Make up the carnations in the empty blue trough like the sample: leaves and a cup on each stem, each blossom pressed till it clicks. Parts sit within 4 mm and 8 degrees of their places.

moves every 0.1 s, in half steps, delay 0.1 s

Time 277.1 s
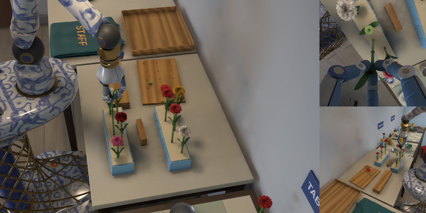C546 R473738495499600500567501426009t500488647i510506646m489506647e410640533

R500510500
R500510500500500502500
R502512500500500506500
R502512500
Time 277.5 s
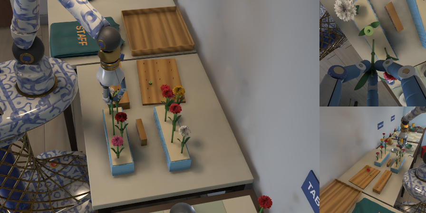C546 R473741495498600500567501426009t500488647i510506646m489506647e412640533

R502510500498500504500
R500508500
hold
hold
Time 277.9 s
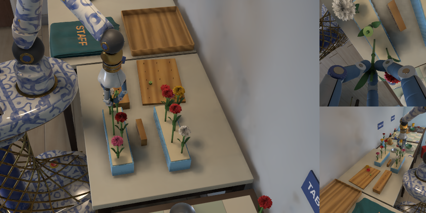C546 R473743495496600499567503426009t500488647i510506646m489506647e415641533

hold
R500512500
R502524500500500502500
R502534500
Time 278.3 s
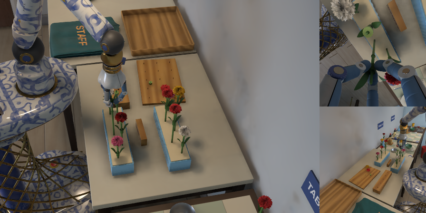C546 R473745495496600500567503426009t500488647i510506646m489506647e416641533

R502536500
R502532500
R500526500t500504498i497498499m504497498
R500516502500500500500t500501499i499499499m501499499
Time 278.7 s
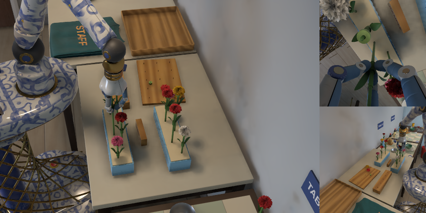C546 R474752495495600500567503426009t500488647i510506646m489506647e421643533

Rt500499500i501500500m499500500
R500502500t500498500i501501500m499501500
Rt500498500i502501500m498501500
Rt500497500i502501500m498501500
